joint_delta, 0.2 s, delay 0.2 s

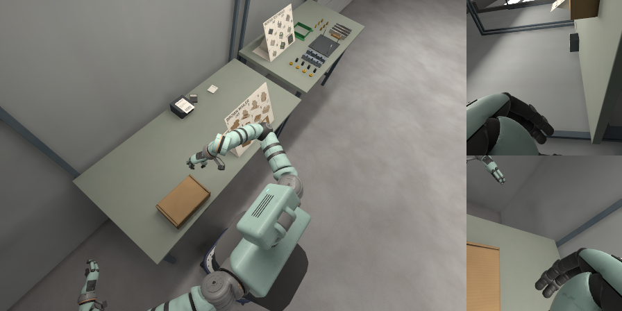R joints 78 54 -40 120 108 -102 67, 445 -77 1123, 2 -3 -100, 73 68 -1, 28, tips 12 19 104, 17 59 105, 4 60 105. L joints 61 77 -113 57 40 78 -27, 548 511 894, 85 -7 -53, -24 84 -49, 24, tips 12 -21 105, 17 -58 105, 3 -57 105. Torso joints 261. Base. Camera 126 236 2045, 22 -44 -87, -78 -62 11

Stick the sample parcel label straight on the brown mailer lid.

R496503503497501502493501t500500500i500500500m500501500 L503501500506502494500501t500500500i500500501 B503496495
